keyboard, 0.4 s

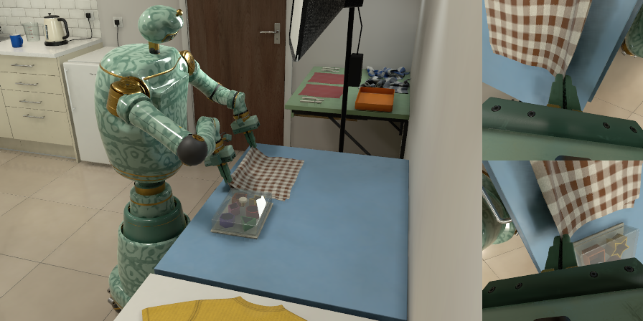R -65 799 1535, 32 94 -10, 90 -33 -29, 2. L 35 800 1849, 33 94 -11, -89 35 29, 2. Base. Camera 1638, -1 43 90, 100 2 0

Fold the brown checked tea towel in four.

R> a25 f27 w8 i1 j1 L> a25 f27 w8 i1 j2
